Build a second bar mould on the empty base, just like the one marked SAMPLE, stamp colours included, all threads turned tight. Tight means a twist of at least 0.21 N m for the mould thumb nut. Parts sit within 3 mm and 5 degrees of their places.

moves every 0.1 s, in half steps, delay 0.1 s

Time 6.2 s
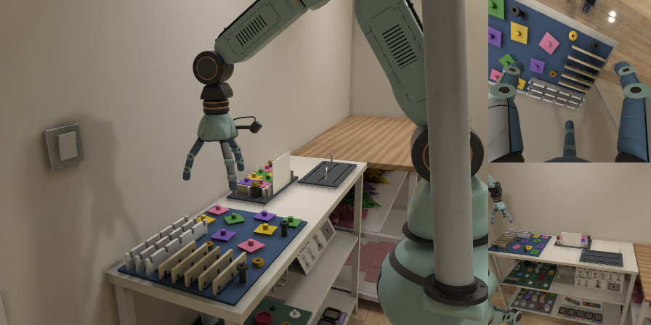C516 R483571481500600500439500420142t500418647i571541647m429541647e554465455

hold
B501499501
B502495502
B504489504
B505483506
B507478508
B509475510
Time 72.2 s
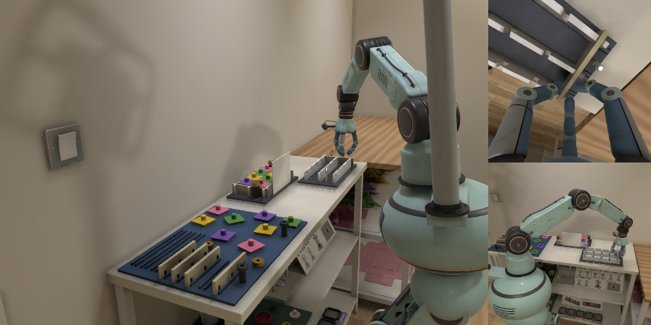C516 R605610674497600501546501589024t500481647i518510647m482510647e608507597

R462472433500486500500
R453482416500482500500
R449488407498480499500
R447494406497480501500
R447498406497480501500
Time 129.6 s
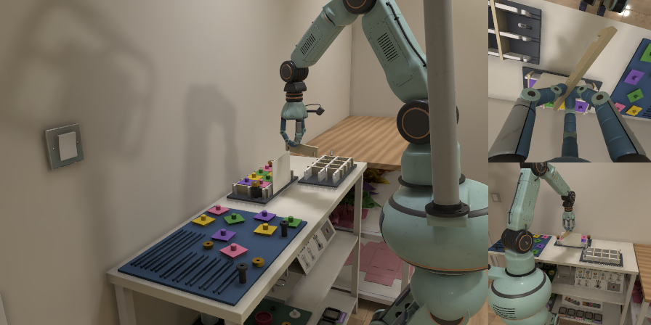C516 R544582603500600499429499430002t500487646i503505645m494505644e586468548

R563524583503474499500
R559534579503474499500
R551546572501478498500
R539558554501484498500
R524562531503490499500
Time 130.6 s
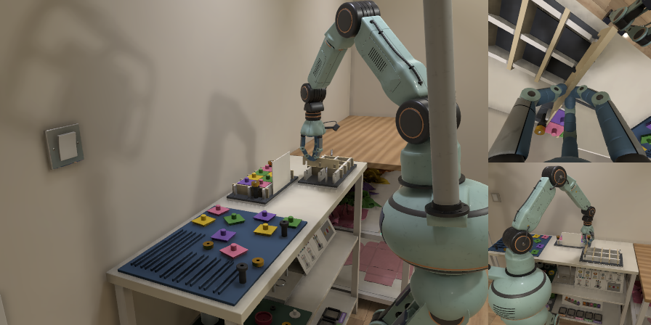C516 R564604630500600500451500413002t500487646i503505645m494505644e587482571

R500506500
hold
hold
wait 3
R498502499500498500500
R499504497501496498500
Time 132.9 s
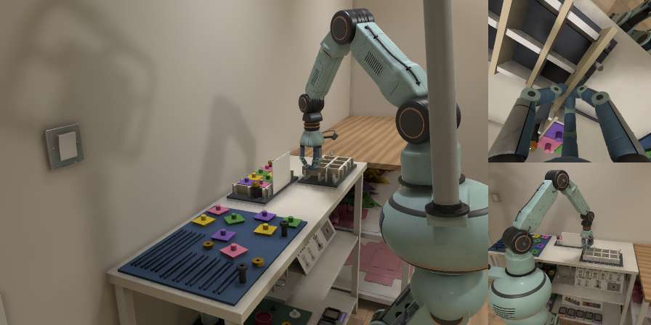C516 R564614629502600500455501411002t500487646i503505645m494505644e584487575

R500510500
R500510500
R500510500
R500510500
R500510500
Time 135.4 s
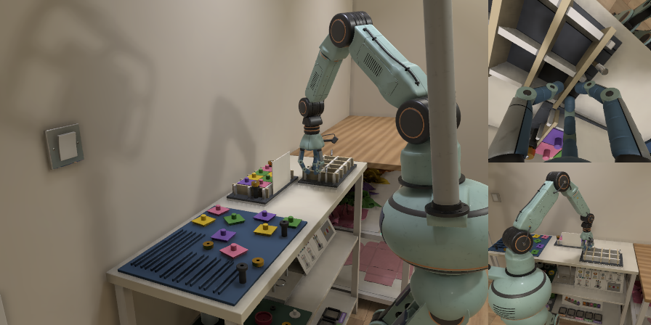C516 R564617629502600500455501411020t500481647i515510646m485509646e583489576

R500498500i502500500
R500492500
R500482500t500494500i506503500m495503500
R501468498t500490500i509505500m491505500
R499454497
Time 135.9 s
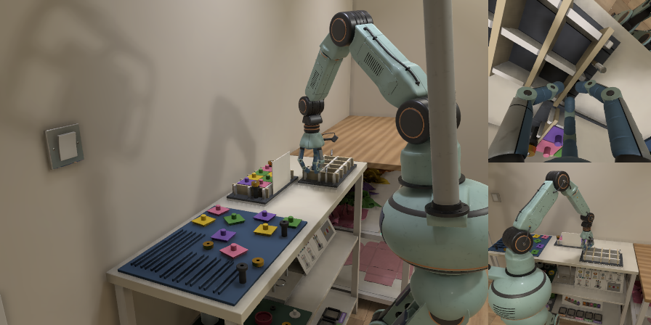C516 R564615629502600500455501411023t500480647i517510646m484510646e584488575

R496452486i505503500
R489456471
R481468448
R474478424
R469488407499500502500
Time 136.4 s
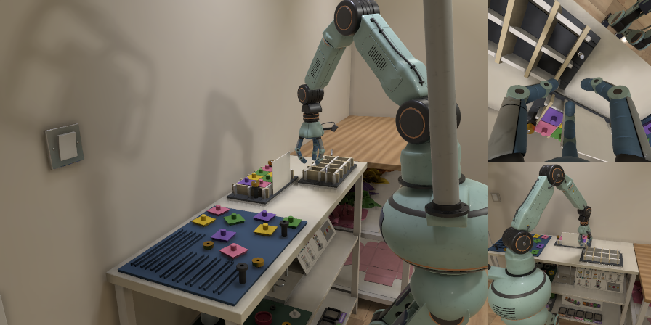C516 R561604623502600500455501411041t500471647i525514646m476514647e585479567

R466494401
R465500398
R463504397
R465504398
R467504399
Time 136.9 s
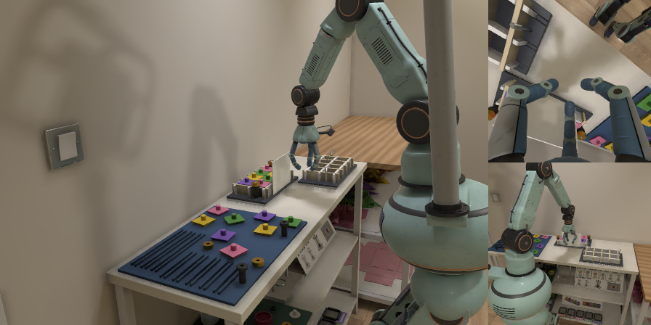C516 R552602595502600501455501411041t500471647i525514646m475514647e582471552

R465504398
R464504395499500502500
R464504395
R465504398
R465504398
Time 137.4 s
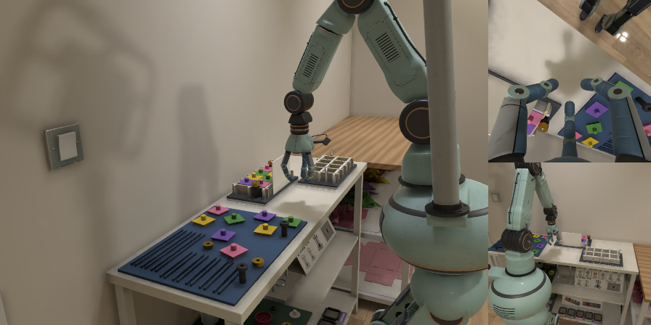C516 R542603567501600501455502411041t500471647i525514646m475514647e579468539

R463504397
R463504397
R465504398496500503500
R463506397
R464508400
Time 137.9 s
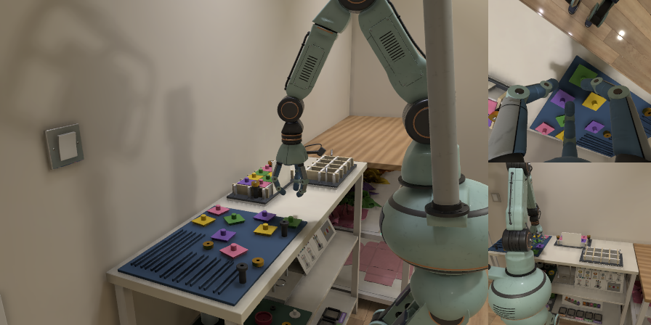C516 R532604539501600501455501411041t500471647i525514646m475514647e575467528

R468512409499500502500
R474516424
R480522445
R485526464
R493524484
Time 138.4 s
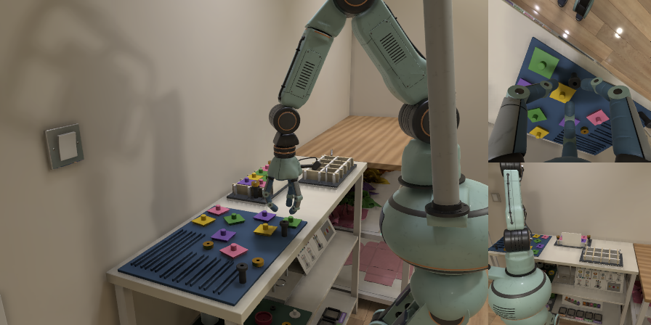C516 R525608516500600501455501411041t500471647i525514646m475514647e568470519

R498518495
R500510500
hold
R500502500
hold
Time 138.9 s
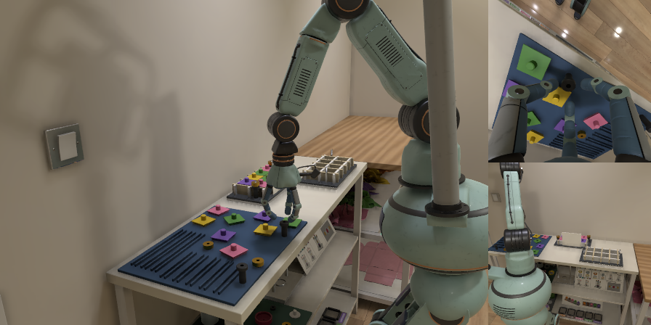C516 R524612514500600500455500411041t500471647i525514646m475514647e564473518

hold
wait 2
R501506503
R501512503
R501516503
R501520503t500505500i496498500m504497500
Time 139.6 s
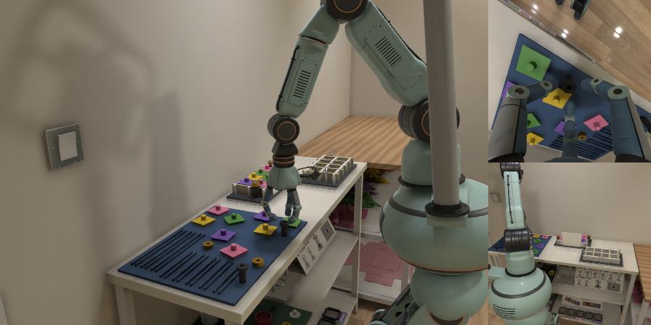C516 R524614514500600500455500411041t500471647i525514646m475514647e563474518

R502518501
R500514500t500505500i496498500
Rt500505500i496498500m504498500
R500502500t500505500i496498500m504498500
Rt500505500i496497500m504498500
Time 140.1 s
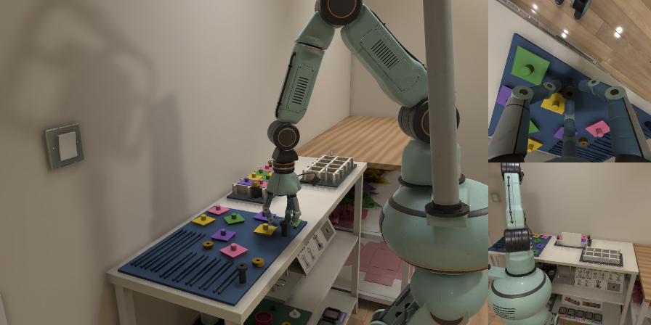C516 R524618515500600500455500411031t500477647i521512646m479512647e560476519

Rt500505500i496497500m504498500
Rt500505500i496497500m504498500
Rt500503498i497498498m504498498
Rt500507496i490495495m510494495
Rt500512494i485491491m516491491
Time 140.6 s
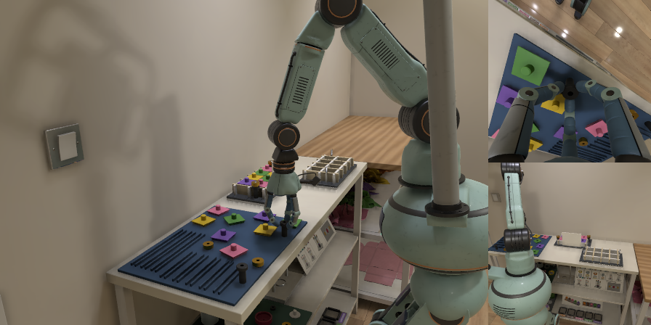C516 R524618515500600500455500411023t500482647i517510647m483510647e560476519

Rt500513494i484491491m516490491
hold
hold
R500494500
R500486500
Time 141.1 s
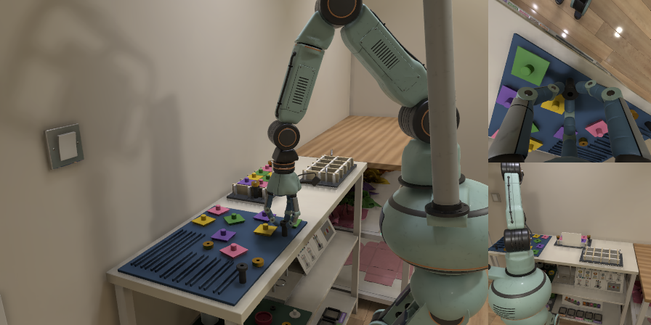C516 R524618515500600500455500411021t500483646i516510646m484509646e560476519

R500476500
R501468503
R506462517
R515460536
R524464559
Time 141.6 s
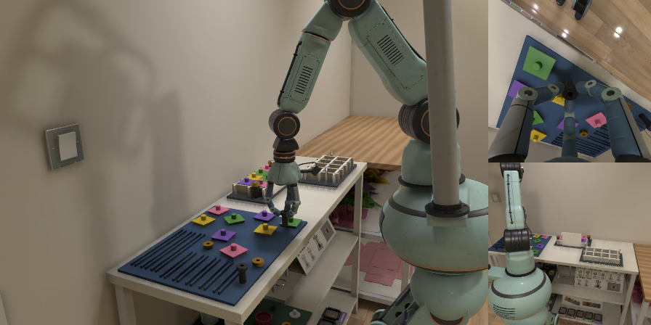C516 R525610517499600500455500411021t500483646i516510646m484509646e566472519

R531470579
R536476591
R541482596501500498500
R542486601
R541490603
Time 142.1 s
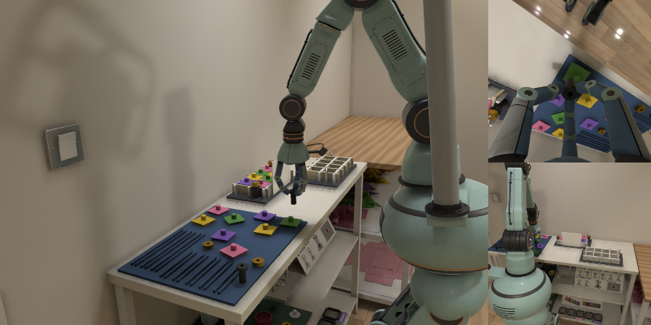C516 R535602540499600499455499411021t500483646i516510646m484509646e577466528

R542492601
R542492601
R542492601
R540492600
R541492603
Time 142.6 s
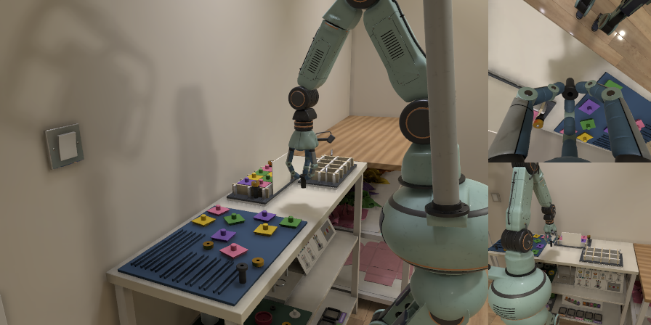C516 R546600568499600499455499411021t500483646i516510646m484509646e584465537

R541492603
R542492601
R542494601
R541494603
R541494603501500498500
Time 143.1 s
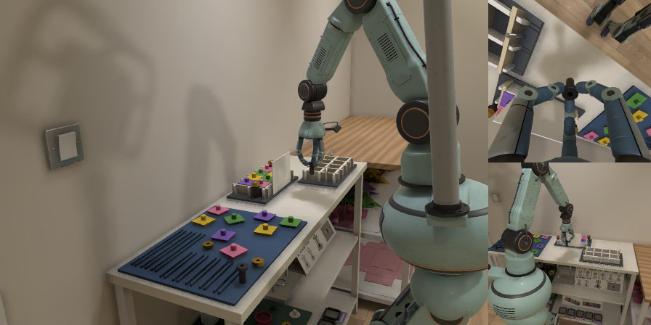C516 R558598596499600499455499411021t500483646i516510646m483509646e587467548

R541492603
R541492603
R541492603
R540494600
R542494601i486491493m516492491
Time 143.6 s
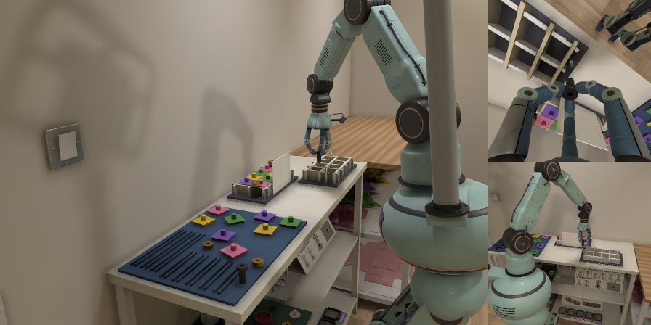C516 R569595624500600499455499411021t500483646i516510646m483509646e591474562

R542492601
R540492600
R540492600
R542494601
R542494601
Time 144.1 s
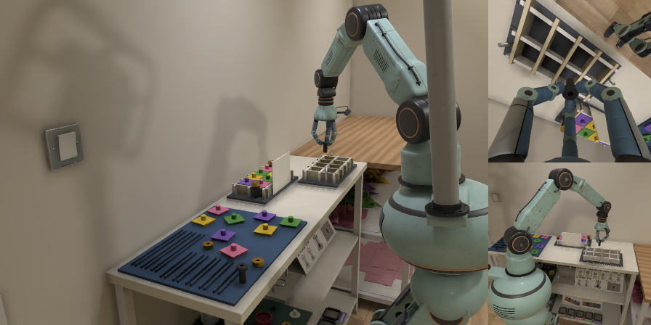C516 R581593652500600499455499411021t500483646i517509646m485510646e595484578

R540494600
R540496598
R535502586
R528508573i484492492m514490492
R523516554
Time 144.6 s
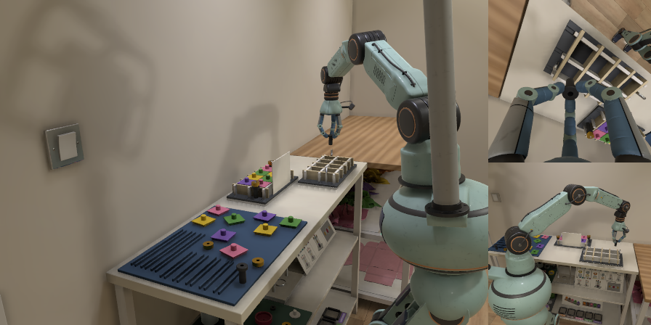C516 R592592677500600499455499411021t500483646i517509646m485510646e601503594

R514522533
R505520516
R502516505
R500510500
hold
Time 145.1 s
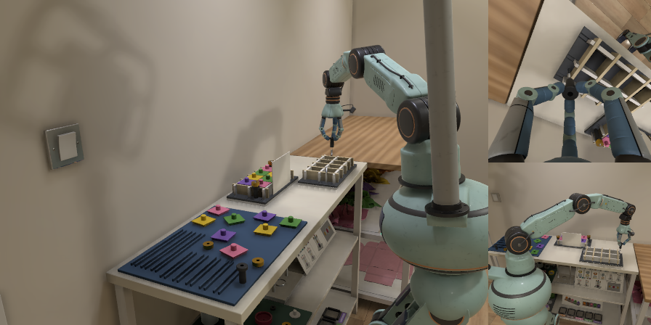C516 R595597684500600500455500411021t500483646i517510646m484509646e604515600

R500502500
hold
hold
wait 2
R499502502
R498506503499500497500
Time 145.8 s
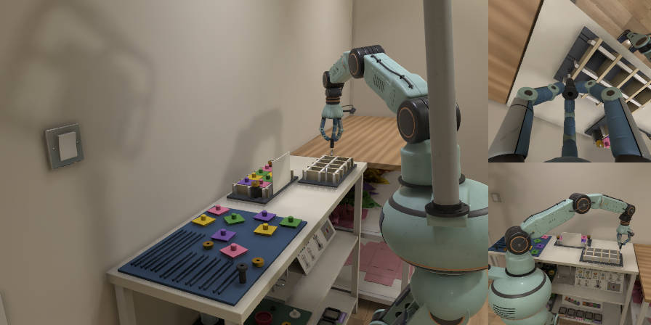C516 R595597684500600500455500411021t500483646i517510646m484509646e604515600

R498510503
R496510503499500497500
R497510501
R500512500
R500510500
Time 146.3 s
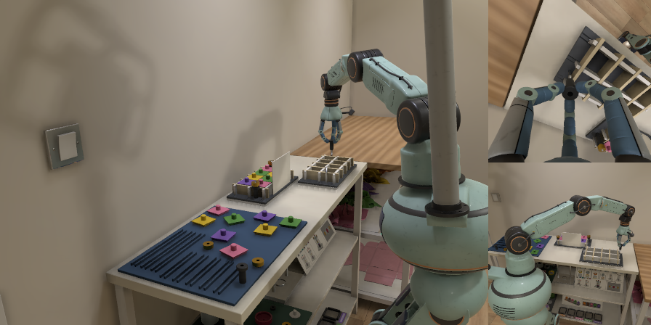C516 R594600684502600499455500411021t500483646i517510646m484509646e603518601

R500510500
R500512500
R500512500
R500510500
R500510500
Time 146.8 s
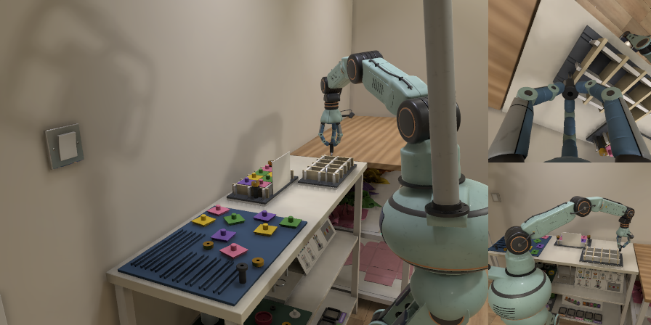C516 R594603684502600499455500411021t500483646i517510646m484509646e603519601

R500512500
R500512500
R500512500
R500512500
R500512500
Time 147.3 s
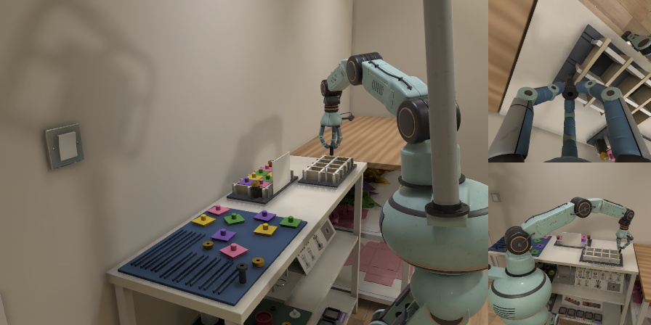C516 R594606684502600499455500411021t500483646i517510646m484509646e603521602

R500510500
R500510500
R500510500
R500512500
R500512500
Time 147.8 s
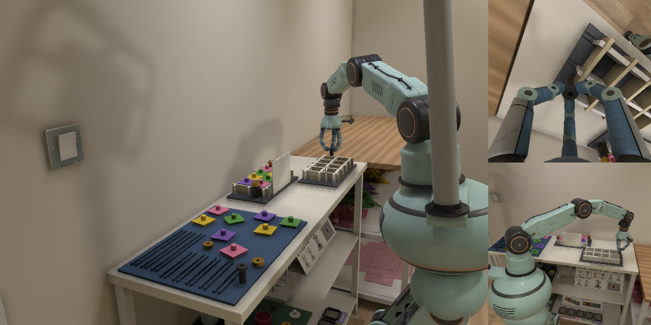C516 R594609684502600499455500411021t500483646i517510646m484509646e603522602

R500512500
R500512500
R500510500m515492493
R500510500
R500510500
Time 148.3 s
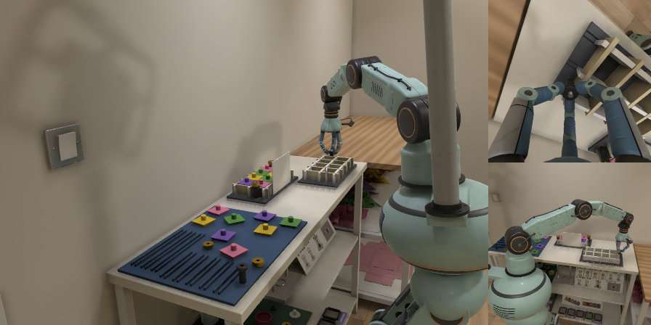C516 R594612684502600499455500411021t500483646i516510646m484509646e603524603

R500510500
R500508500
hold
hold
Rt500508496i490494495m510494495
Rt500502499i497499499m502499499
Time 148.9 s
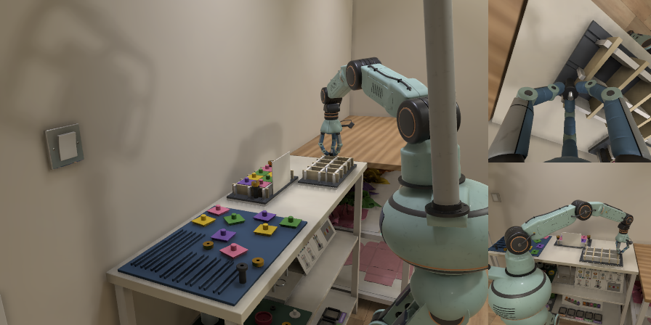C516 R594614684502600500455500411021t500483646i517510646m484510646e603525603

R500502500t500498500i501501500m499501500
Rt500497500i503502500m497502500
Rt500493500i505503500m494503500
Rt500491500i507504500m492504501
Rt500494500i507504500m491504501
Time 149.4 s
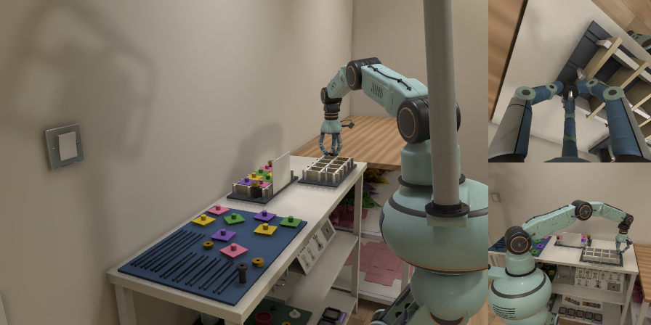C516 R594614684502600499455500411027t500479646i519511646m482511645e603525603

Ri506504500m492504501
R500500500i501501500
R500494500i498499500m494503501
R498484499t500499500i499499500m495503501
R497466496m500500501
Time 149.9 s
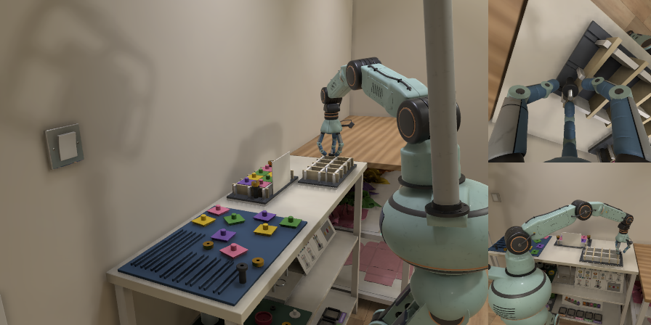C516 R594614684502600499455500411042t500473646i525515646m474515646e603524603

R496450491m502499500
R490440474t500499500m504498500
R480440454
R470448431
R464460413
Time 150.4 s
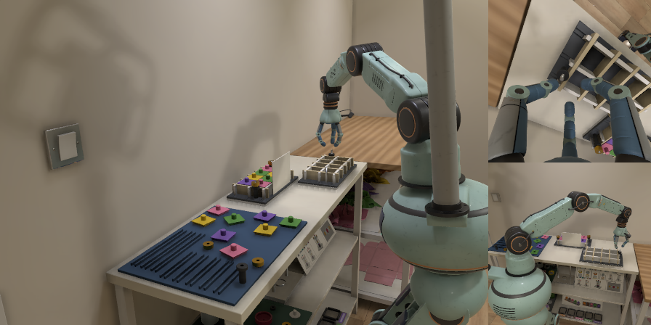C516 R591600679502600500455501411042t500472646i525514646m475514647e601510597

R459472406
R456482402
R457492401
R458496399
R457500401
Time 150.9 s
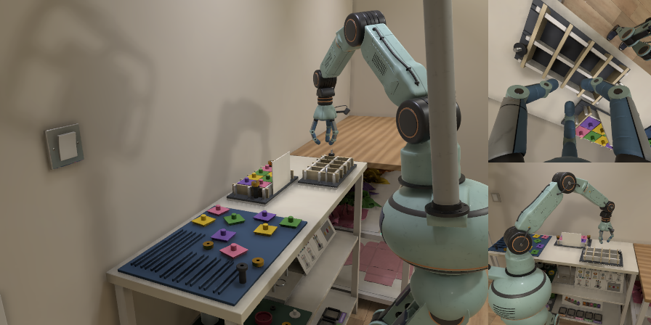C516 R580594653502600500455501411041t500471646i525514646m475514647e595487580

R456504402
R455506400499500502500
R455506400
R457506401
R459506401
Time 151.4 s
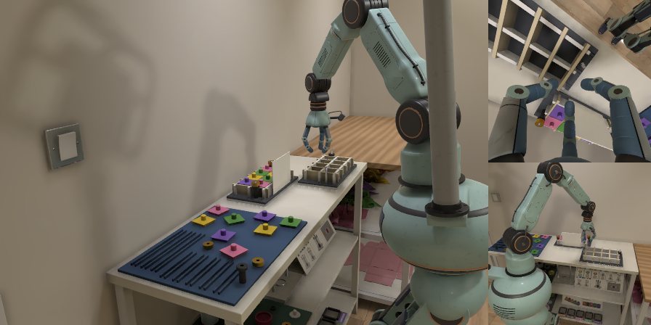C516 R568595625502600501455501411041t500471646i525514646m476514647e590475564

R457506401
R456506402
R456506402
R455506400
R457506401
